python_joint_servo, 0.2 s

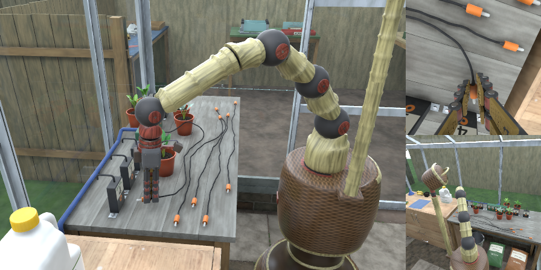R joints -36 36 7 71 -1 62 15, 630 423 52, 6 2 -100, -37 93 0, 13. Torso joints 58. Base. Camera 343 1242 691, 13 -88 -45, -99 -15 0
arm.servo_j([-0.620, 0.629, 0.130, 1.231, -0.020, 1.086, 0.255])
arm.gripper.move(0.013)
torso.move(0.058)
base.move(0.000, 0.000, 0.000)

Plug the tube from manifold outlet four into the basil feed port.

arm.servo_j([-0.619, 0.656, 0.122, 1.196, -0.029, 1.095, 0.432])
arm.gripper.move(0.000)
